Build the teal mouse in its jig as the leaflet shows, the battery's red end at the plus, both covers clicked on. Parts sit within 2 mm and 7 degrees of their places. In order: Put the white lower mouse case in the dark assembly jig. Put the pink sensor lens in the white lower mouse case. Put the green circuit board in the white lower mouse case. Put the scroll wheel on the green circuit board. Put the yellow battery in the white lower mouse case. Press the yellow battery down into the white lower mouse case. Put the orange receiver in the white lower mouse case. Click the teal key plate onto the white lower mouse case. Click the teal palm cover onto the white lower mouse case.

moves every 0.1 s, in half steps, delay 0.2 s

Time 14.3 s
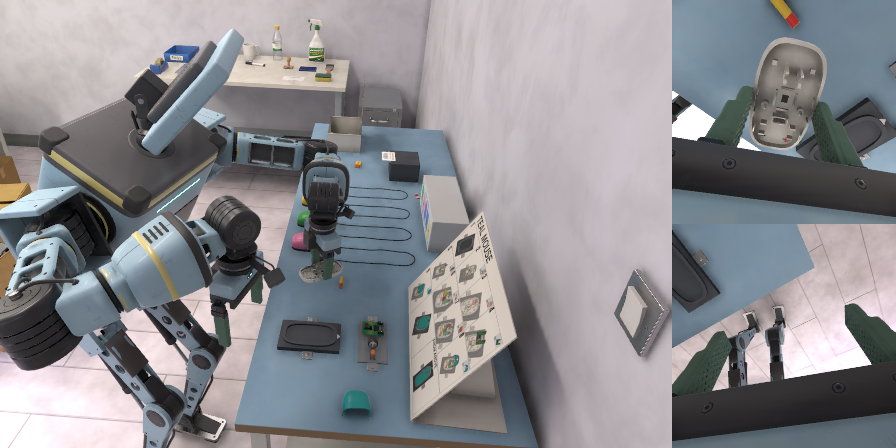C533 R461667416499600500466500406110e399629374 L495700495500600501543501410058e493657571

L478500421500526500500
L484498440498520501500
L489498459498512501500
L496498480500506500500
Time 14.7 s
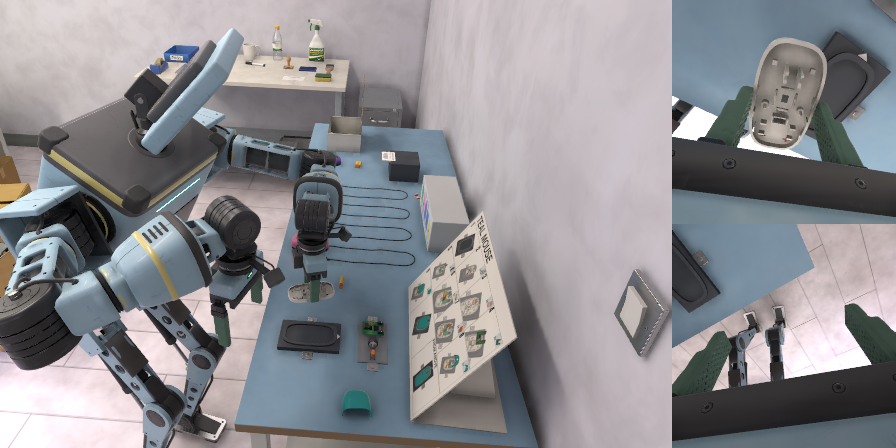C533 R461667416500600500466500406110e399629374 L490700477500600501524501403058e491656551

L498500494
hold
hold
B500501499
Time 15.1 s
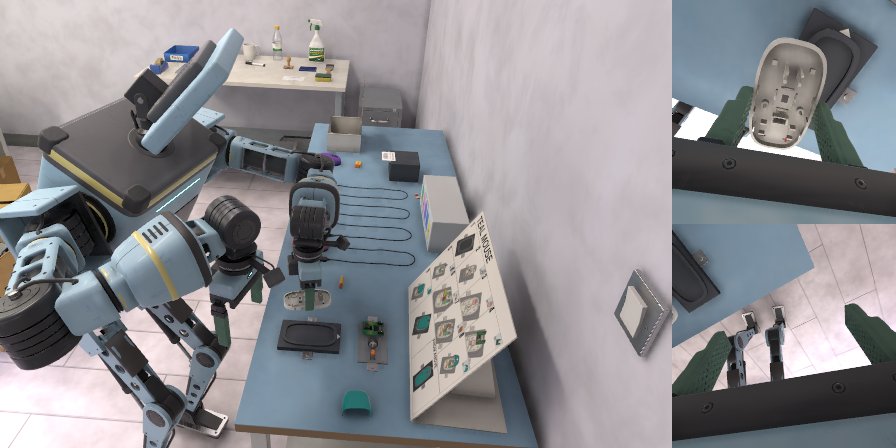C533 R461667416500600500466500406110e399629374 L488699470500600501516501401058e490655546

B502505493
B505512481
L503500501 B509520467
B512526458
B513529454
